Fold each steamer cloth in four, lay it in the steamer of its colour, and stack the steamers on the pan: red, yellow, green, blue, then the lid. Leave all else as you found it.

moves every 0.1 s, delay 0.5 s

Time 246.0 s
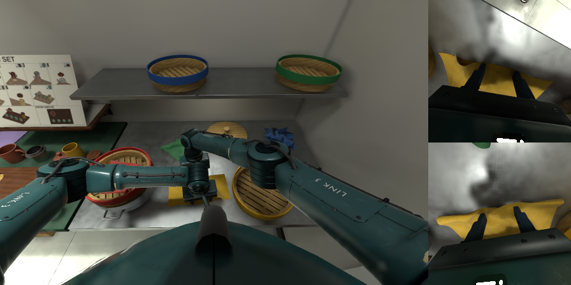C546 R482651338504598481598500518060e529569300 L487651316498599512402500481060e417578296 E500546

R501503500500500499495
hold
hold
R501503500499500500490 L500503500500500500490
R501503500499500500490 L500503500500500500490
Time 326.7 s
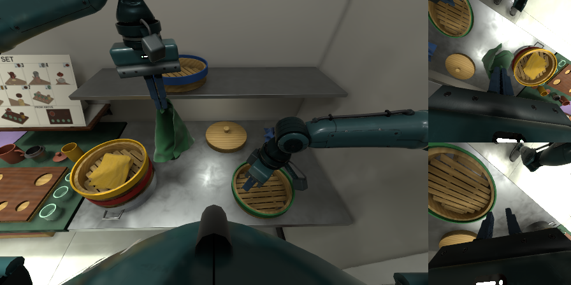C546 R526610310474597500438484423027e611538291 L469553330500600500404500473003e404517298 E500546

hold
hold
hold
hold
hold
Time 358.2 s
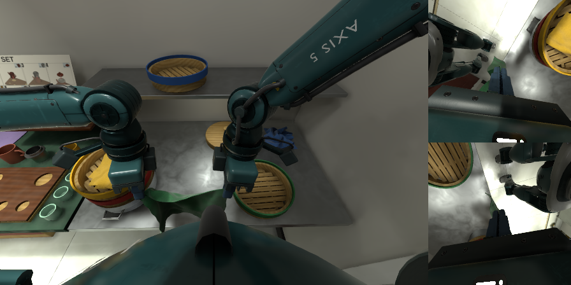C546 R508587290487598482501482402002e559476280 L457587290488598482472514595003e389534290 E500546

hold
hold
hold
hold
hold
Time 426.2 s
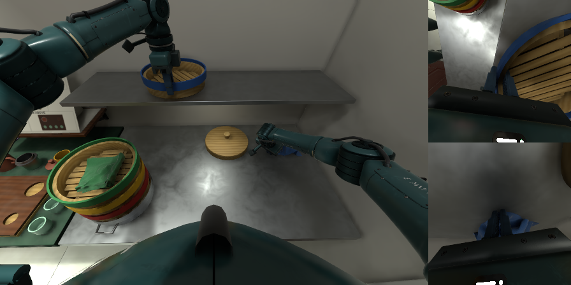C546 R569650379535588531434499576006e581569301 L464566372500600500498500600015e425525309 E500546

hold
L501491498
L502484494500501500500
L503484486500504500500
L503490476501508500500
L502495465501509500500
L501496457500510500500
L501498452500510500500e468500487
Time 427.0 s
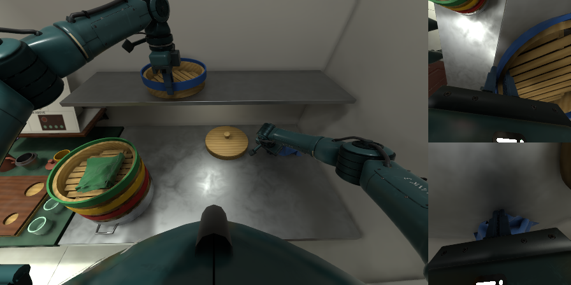C546 R569650379535588531434499575003e581569301 L464565371500600500498500600015e426525309 E500546

L501499450500510500500e470499486
L502499450500511500500e473500486
L502499452500513500500e477496486
L502501452500515500500e479491485
L501502451500516500500e482493486
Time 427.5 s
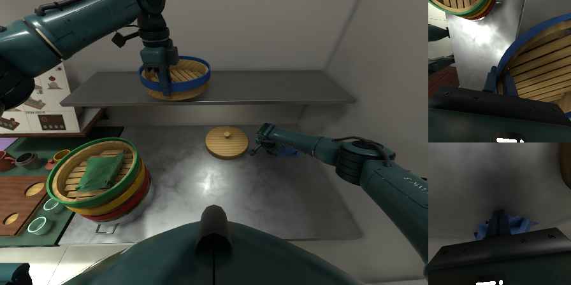C546 R569650379535588531434499575003e581569301 L465560357500600500511500599015e415524305 E500546

L501503452500516500500e484498488
L501503456500516500500e487500490
L502505464500516500500
L503508473500516500500
L504517480500516499500
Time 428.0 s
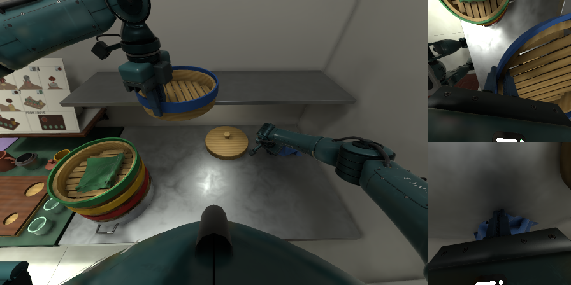C546 R569650379535588531434499575003e581569301 L466560334500600500530500595015e401522298 E500546

L505528485500516499500
L507539488500516500500
L509546489500516500500
L511549492500516500500
L512548494501515499500e508521507
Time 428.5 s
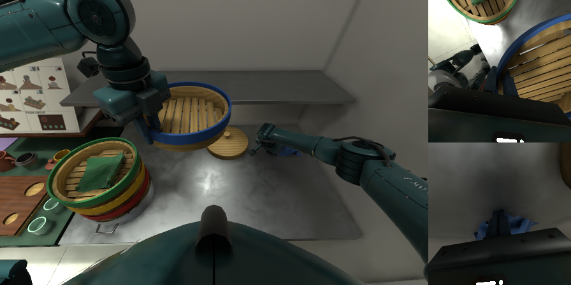C546 R569650379535588531434499575003e581569301 L466563311499600500558500581015e395522294 E500546

Re499502500 L513544497501514499500e509523507
L514539500501513499500e510526507
L517537502500511499500
L520537503500510499500
L524536505501510500500
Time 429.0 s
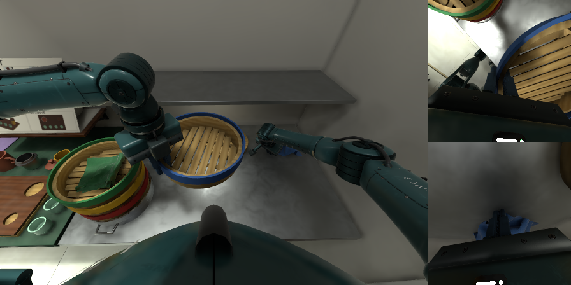C546 R569650379535588531434499575003e581569301 L469580305499600500578501563015e396533296 E500546

L526535506501510500500
L528534506500509499500
L530533506500509499500
L531531507501510499500
L532529506501510499500
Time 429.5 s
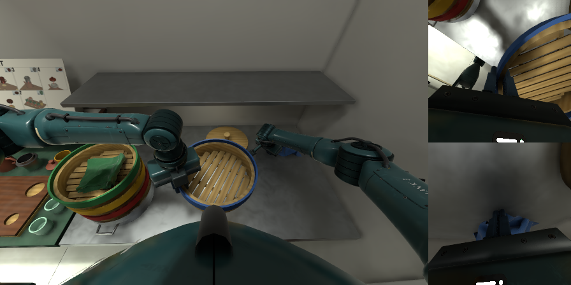C546 R569651379535588531434499575003e581570301 L478605304500600499591501541015e404546301 E500546

L532527507501509498500
L532524507500508499500
L534522508500508499500
L536520508500507499500
L537519508501507499500
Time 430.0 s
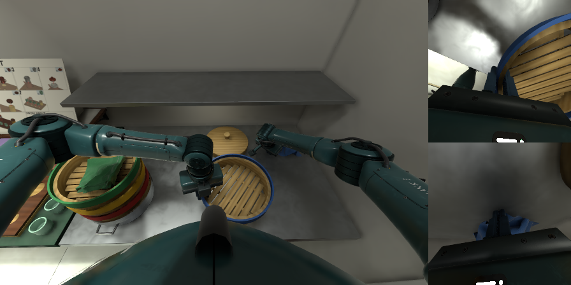C546 R569651379535588531434499575003e581570301 L493623307499600500597501525015e419556306 E500546

L537516509501506499500
L532512507500505498500
L525508506500504498500e523503498
L513504503e513500500
hold
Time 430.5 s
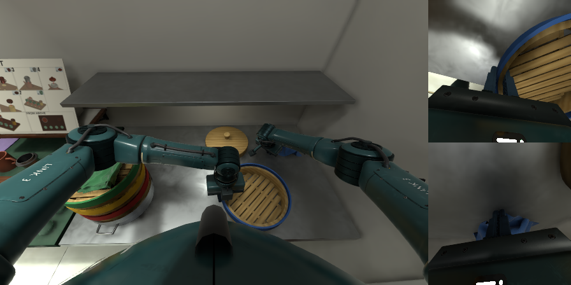C546 R569651379535588531434499575003e581570301 L510636311499600499600501510015e438564307 E500546

L500499501
hold
hold
hold
L501501500
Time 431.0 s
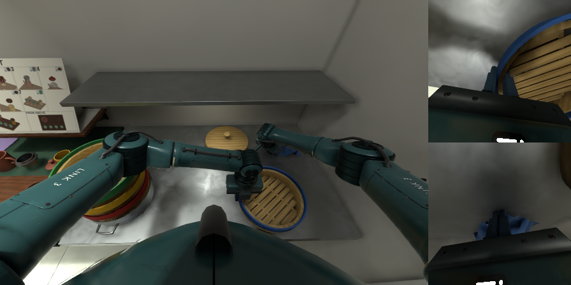C546 R569650379535588531434499575003e581570301 L524642314499600500600501501015e453566306 E500546

L501502500500500499500
L501504500
L500504500
L500504500
L500504500
L500504500
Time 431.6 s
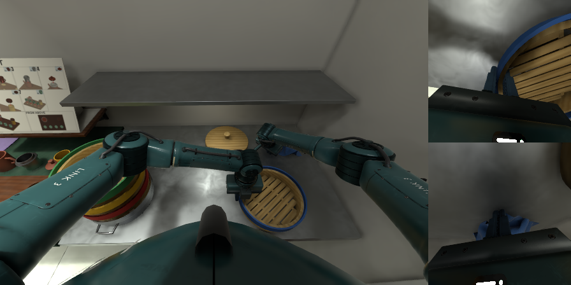C546 R569650379535588531434499575003e581570301 L524642314500600500600500501015e452566306 E500546

L501504500
L501504500
L501504500
L500504501
R500500500500500500500 L500499500
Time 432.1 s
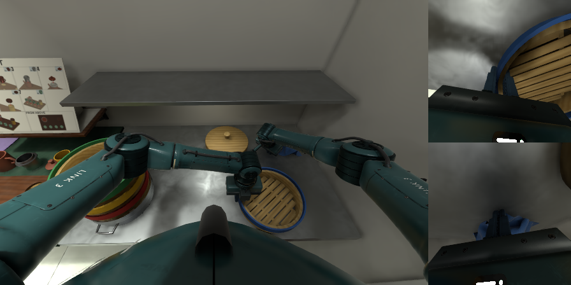C546 R569650379535588531434499575003e581570301 L524645314500600500600500501015e453567306 E500546

L500499500
hold
hold
hold
hold
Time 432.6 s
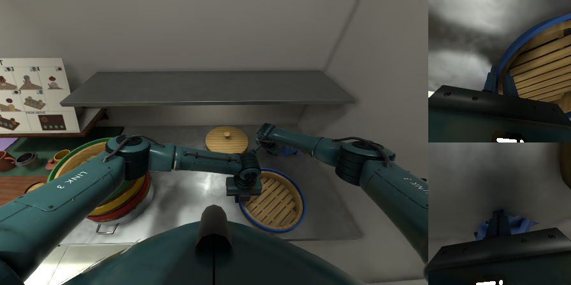C546 R569650379535588531434499575003e581570301 L524646314501600499600499501015e453569305 E500546

L500500501501500500507
L500501501501500500511
hold
L500501500500500500515
hold
L500501500
hold
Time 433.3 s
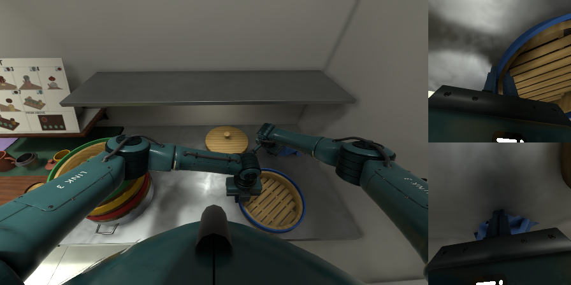C546 R569650379535588531434499575003e581570301 L524646314500600500600500501015e453568305 E500546

hold
hold
R499495495 L500491500
R498489490 L499480499500499500496
R497482482500501499500 L497468499500497501500
R497479476 L494461499500495501495
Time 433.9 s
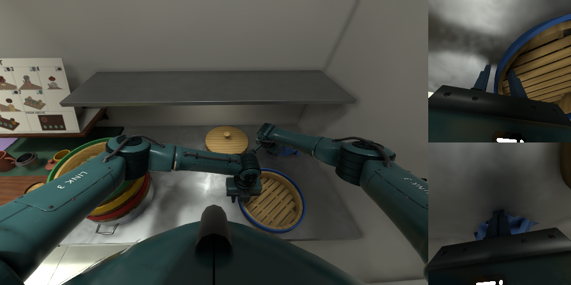C546 R569650379535588531434499575003e581570301 L524646314500600500600500501039e453569305 E500546

R497478472 L487458500500491500500
R498479471 L479462499499488499500
R497477473 L478467500497487496500
R497476475499501501500 L481472499495488492500
R496475478499503503500 L483476499495488490500e462494498
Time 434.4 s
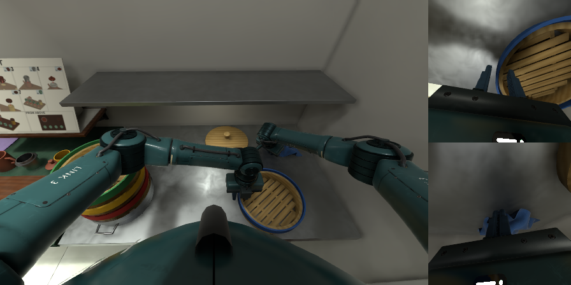C546 R568645373535588531435499576003e587567300 L523637314500600500600500504032e451565307 E500546

R495472480498504504500 L483477499494488489500e462495496
R494470481498505504500 L483477500494488489500
R494469482498505504500 L484479500494488490497
R494468483499506505500 L484481500495488490500
R493468485498506505500 L484482500495488490500
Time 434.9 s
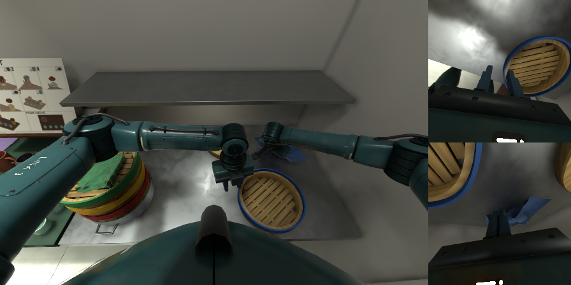C546 R567633359535589531435499576003e600561295 L514619313508600497597493524032e437558309 E500546

R492468487498505504500 L484482501495488489500
R492467490498505504500 L485483501494488489500
R491467491498506505500 L485484501494488489500
R490468493498506505500 L485485501495488489500
R489468494498505504500 L485486502495488489500
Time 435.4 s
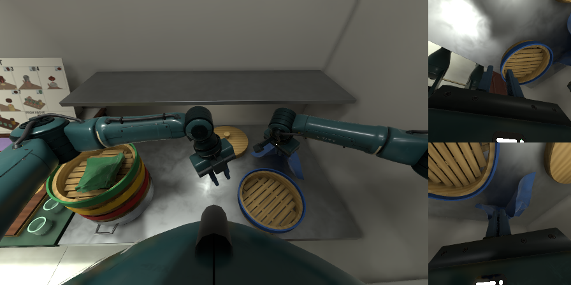C546 R564617350530592525443496582003e607555292 L505608313528596492586479546029e418557305 E500546

R488467495499505504500 L485487502495488490500
R487467495499506504500 L485487502494488490500
R486467495498506504500e494481507 L485487502494488490500
R484467495498505504500e493473508 L485488503495488490500
R483466496498505504500e493470506 L485488503495487491500
